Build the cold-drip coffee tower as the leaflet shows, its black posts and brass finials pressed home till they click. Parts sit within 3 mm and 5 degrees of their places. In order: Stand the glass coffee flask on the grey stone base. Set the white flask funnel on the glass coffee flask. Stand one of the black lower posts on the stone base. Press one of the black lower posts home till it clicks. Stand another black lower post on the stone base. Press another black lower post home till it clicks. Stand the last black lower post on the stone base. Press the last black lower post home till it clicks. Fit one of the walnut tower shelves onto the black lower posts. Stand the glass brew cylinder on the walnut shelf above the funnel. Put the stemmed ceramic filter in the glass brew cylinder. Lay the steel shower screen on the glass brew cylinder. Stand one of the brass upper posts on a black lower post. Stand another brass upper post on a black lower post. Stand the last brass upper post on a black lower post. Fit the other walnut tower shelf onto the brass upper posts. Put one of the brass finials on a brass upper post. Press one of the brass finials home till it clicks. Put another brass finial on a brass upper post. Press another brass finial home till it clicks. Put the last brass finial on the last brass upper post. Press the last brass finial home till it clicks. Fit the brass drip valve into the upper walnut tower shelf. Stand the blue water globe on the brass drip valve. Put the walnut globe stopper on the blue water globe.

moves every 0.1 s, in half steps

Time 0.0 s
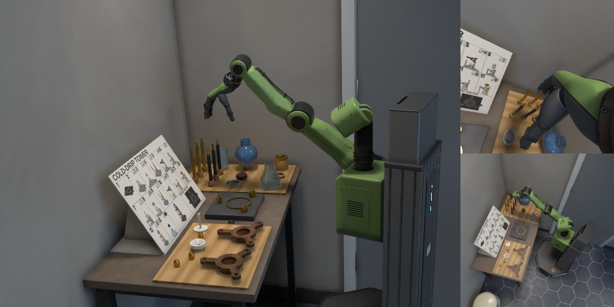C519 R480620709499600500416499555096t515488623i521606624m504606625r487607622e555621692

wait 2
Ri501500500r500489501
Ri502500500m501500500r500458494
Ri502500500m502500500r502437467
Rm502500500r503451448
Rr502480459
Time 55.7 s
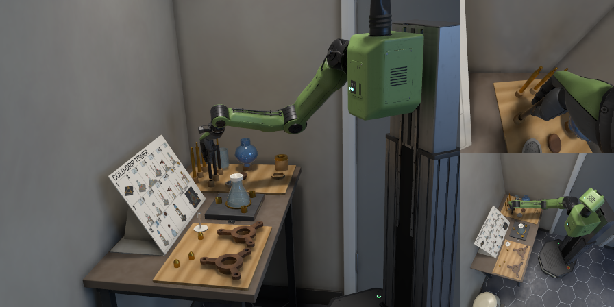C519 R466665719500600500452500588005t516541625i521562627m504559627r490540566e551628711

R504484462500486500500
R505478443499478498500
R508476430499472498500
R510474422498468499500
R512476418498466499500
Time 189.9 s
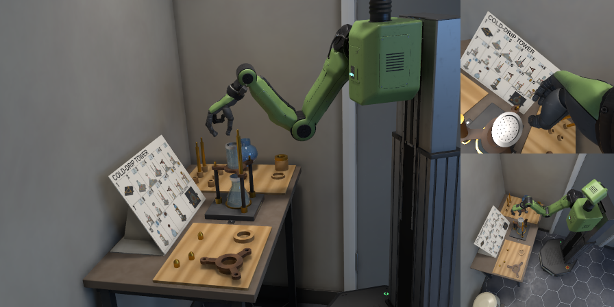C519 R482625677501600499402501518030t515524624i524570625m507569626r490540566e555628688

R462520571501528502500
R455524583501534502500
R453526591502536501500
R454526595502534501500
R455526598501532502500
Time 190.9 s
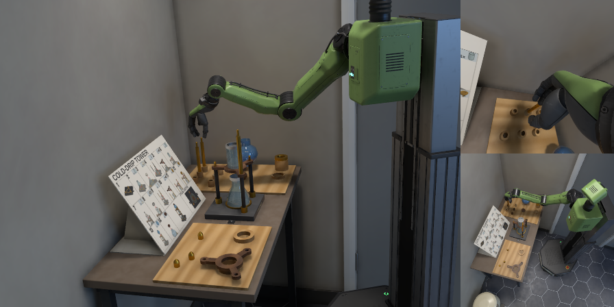C519 R458640727501600501427500569030t515524624i524570625m507569626r490540566e547615712

R472526596501520502500
R477524585500516500500
R481522570500512500500
R489516551499508502500
R495512534499506502500
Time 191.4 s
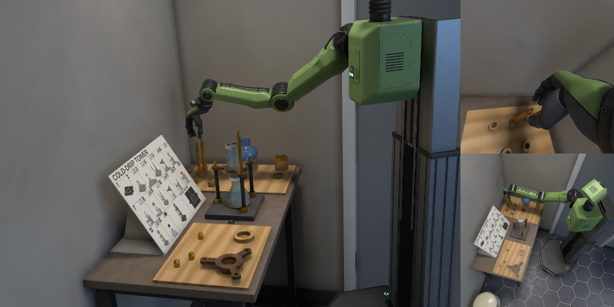C519 R453646746501600500437501577030t515524624i524570625m507569626r490540566e542607716

R497504518
hold
hold
R502500499
R502504499
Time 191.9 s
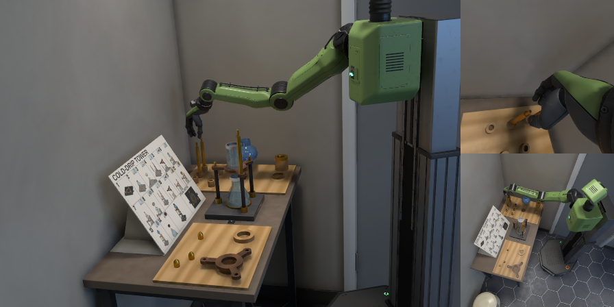C519 R453646748500600500437500578030t515524624i524570625m507569626r490540566e541606717

R501518498500498500500
R501534498500496500500
R501552498500494500500
R500566500500492500500
R500570500500492500500
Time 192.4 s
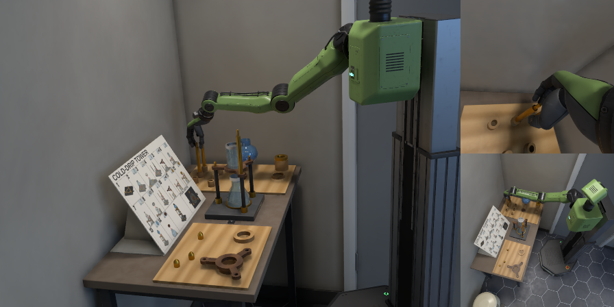C519 R453660748501600500433500574030t515524624i524570625m507569626r490540566e542608715

R500570500499490502500
R501562498499490502500
R501550498500492500500
R500534500500494500500
R502524501500496500500
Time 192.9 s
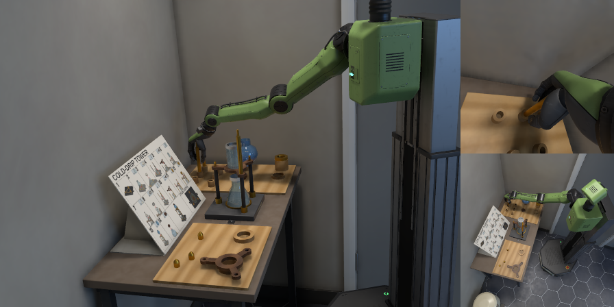C519 R453674747500600500428500569030t515524624i524570625m507569626r490540566e540608712

R502512501
hold
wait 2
Rt500507501i498496500m498496501
Rt501509501
Rt501510500i499496500m498496501
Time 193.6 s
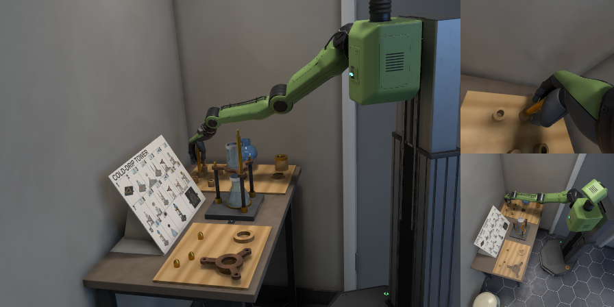C519 R453675747500600500428500569022t515529625i522567625m505566626r490540566e540608712

Rt502513498i500496500m499495500
Rt502511498i500496500m499495500
Ri499496500m500494499
Rt500506499i499496500m500494499
Rt500509497i499496500m500493498
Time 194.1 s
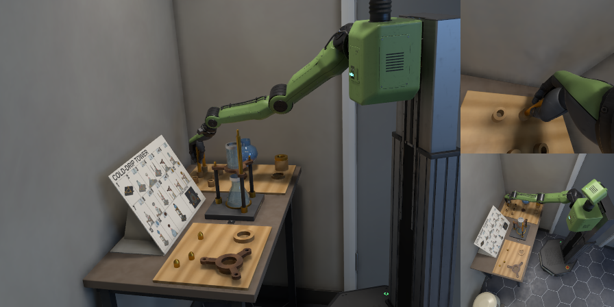C519 R453674747500600500428500569007t517540624i521562626m504561627r490540566e540608712

Rt500512496
Rt499513495i500496500
Rt499514495
Rt498515495
R500496500t498515494
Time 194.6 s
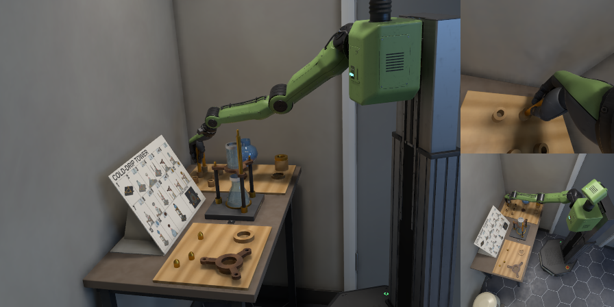C519 R453674747500600500428501569005t517541624i522562627m503560627r490540566e540608712

R500482500502502501500
R500464500501506502500
R504454493499508502500
R511454482500506500500
R526464457
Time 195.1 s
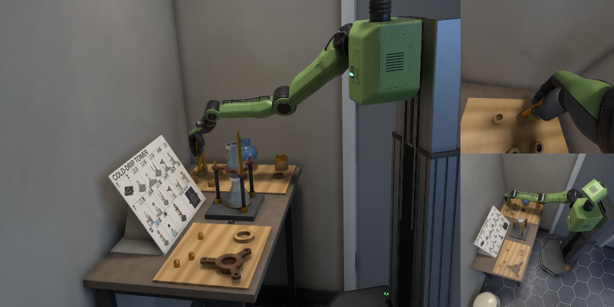C519 R454666745500600500431500572005t516542624i522562627m503561627r490540566e544611714

R537474438500498500500
R538482434500494500500
R534486443500494500500
R524490457499496498500
R514494471
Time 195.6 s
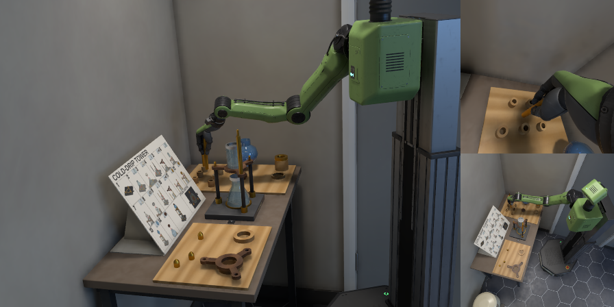C519 R463660731500600500428500570005t516542624i522562627m503561627r490540566e555620714

R507498483498498499500
hold
hold
hold
hold
hold
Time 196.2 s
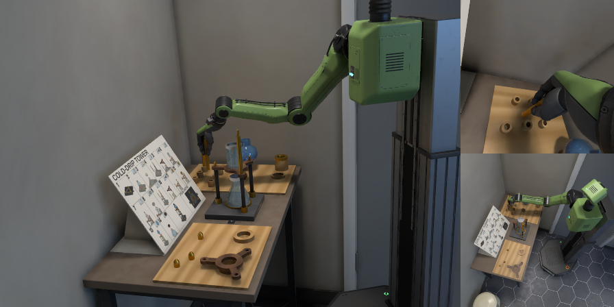C519 R464660729500600500428500569005t516542624i522562627m503561627r490540566e556621714

R500490500500500500500e500492500
R500476500e500476500
R500462500e500462500
R502452501e499456502
R502446501e499454502
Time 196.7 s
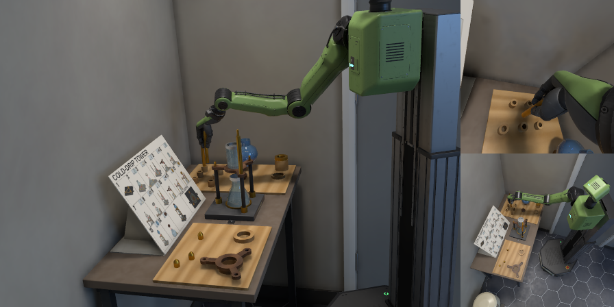C519 R464651729500600500428500569005t516542624i522562627m503561627r490540566e556614714

R500446500e499454502
R500452500e500456500
R500456500e500456500
R502456501e500458500
R500458500e500458500
